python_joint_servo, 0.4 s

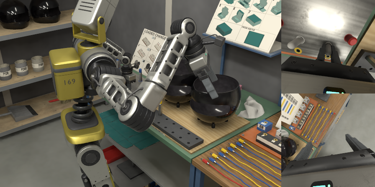R joints 162 89 -114 113 -95 115 -134, 337 -475 486, 43 -25 -87, -50 -86 0, 110. L joints 65 82 -103 106 73 -55 47, 316 414 42, 0 0 -100, 30 -96 0, 17. Torso joints 476. Base. Camera -184 -1278 954, 29 84 -47, 94 -33 -2
right.servo_j([2.824, 1.562, -1.993, 1.974, -1.666, 2.004, -2.331])
right.gripper.move(0.110)
left.servo_j([1.132, 1.427, -1.793, 1.856, 1.283, -0.967, 0.828])
left.gripper.move(0.017)
torso.move(0.476)
base.move(0.000, 0.000, 0.000)

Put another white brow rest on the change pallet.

right.servo_j([2.823, 1.560, -1.993, 1.974, -1.665, 2.003, -2.330])
left.servo_j([1.134, 1.424, -1.801, 1.850, 1.284, -0.961, 0.827])
left.gripper.move(0.036)
base.move(0.000, 0.000, -0.001)
